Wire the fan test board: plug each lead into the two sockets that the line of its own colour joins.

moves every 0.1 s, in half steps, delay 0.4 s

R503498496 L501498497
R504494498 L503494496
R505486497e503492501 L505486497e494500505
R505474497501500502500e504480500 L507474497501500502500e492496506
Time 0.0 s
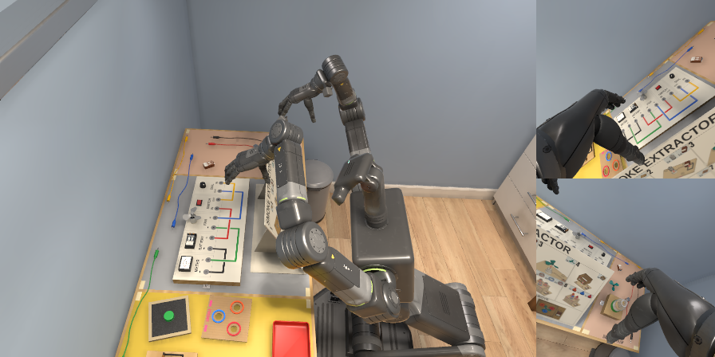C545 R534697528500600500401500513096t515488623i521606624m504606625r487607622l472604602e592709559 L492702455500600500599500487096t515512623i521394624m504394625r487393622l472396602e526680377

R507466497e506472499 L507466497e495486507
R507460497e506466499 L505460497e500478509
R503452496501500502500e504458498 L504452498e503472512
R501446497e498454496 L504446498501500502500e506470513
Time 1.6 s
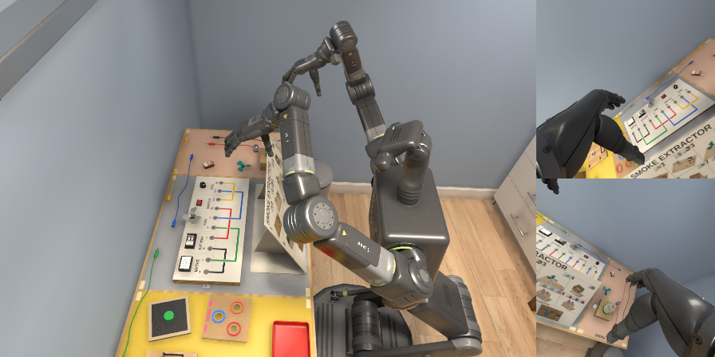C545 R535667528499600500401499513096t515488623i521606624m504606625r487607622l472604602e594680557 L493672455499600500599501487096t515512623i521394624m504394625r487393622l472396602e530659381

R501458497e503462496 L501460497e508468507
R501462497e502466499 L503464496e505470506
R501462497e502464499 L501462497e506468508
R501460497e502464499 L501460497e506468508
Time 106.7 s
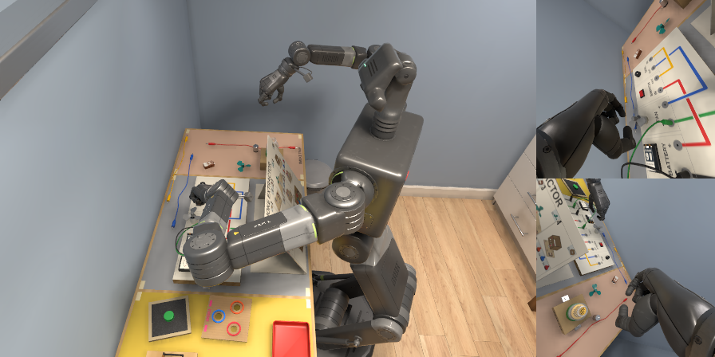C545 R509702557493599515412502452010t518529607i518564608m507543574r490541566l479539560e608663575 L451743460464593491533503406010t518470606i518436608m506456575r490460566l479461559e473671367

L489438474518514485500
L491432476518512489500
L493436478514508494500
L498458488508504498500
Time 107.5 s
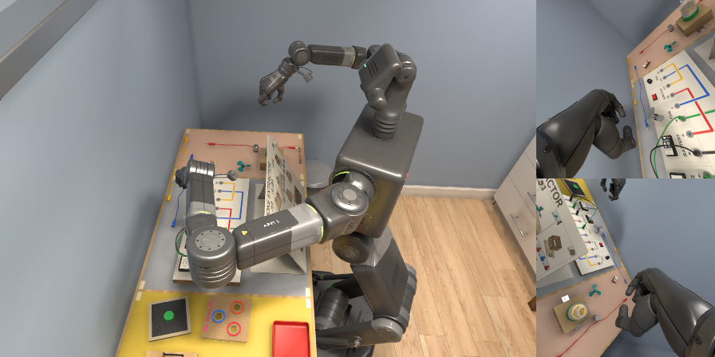C545 R509702557493599515412501452010t518529607i518564608m507543574r490541566l479539560e608663575 L446717453479598500525506403009t518470606i518436608m506456574r490460566l479461559e479658354

hold
B500499503
B500497510
B501493521
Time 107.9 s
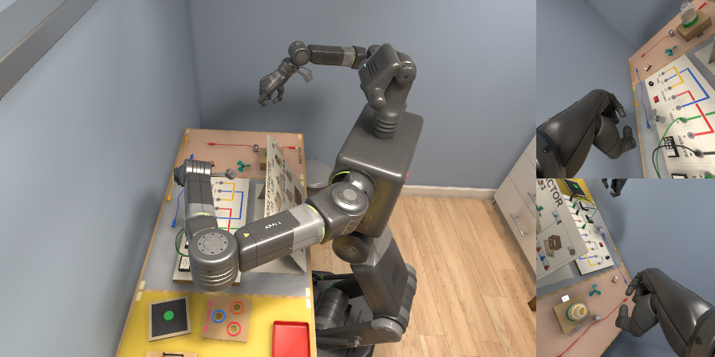C545 R509702557493599515412502452010t518529607i518564608m507543574r490541566l479539560e608663575 L446716453480598501524506403009t518470606i518436608m506456574r490460566l479461559e479658353

B501488533
B501485544
L504498504 B502482552
B502479561
B502477568
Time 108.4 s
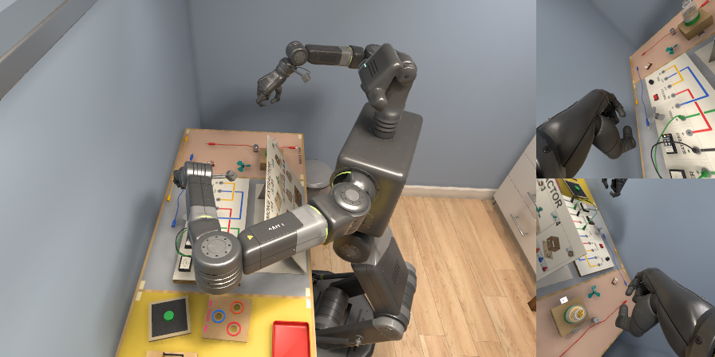C545 R505702555493599515414502449010t518529607i518564608m507543574r490541566l479539560e601663580 L447716448480598501529507404009t518470606i518436608m506456574r490460566l479461559e485658350

B503475572
B504474575
B504474578
B503474577
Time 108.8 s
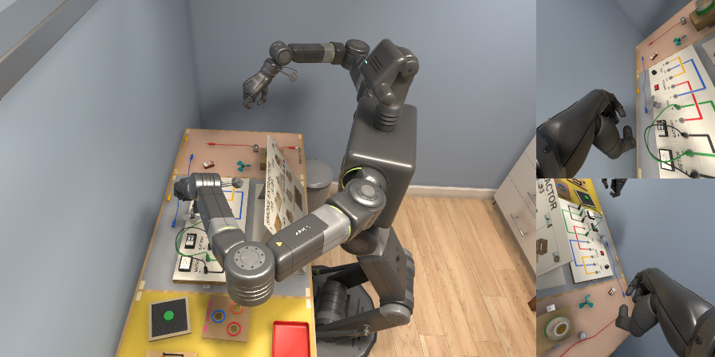C545 R490702550490599514424502435010t518529607i518564608m507543574r490541566l479539560e579663590 L451716435480598497544506411009t518470606i518436608m506456574r490460566l479461559e507659344

B503474575
B503475572
B503478567
B502480560
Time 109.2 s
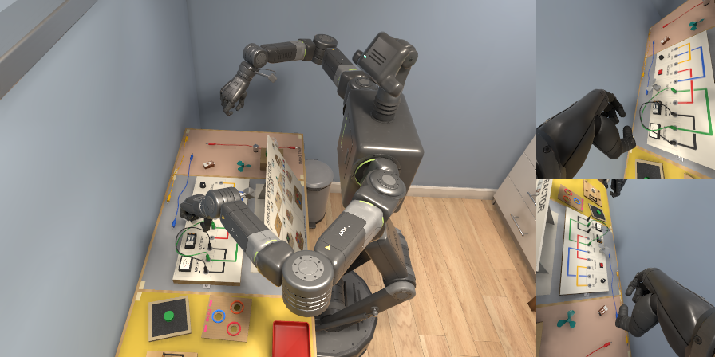C545 R470702538487599511441501419010t518529607i518564608m507543574r490541566l479539560e548663598 L459716417481598492564506423009t518470606i518436608m506456574r490460566l479461559e535659341

B502482553
B501485543
B501489533
B500492523
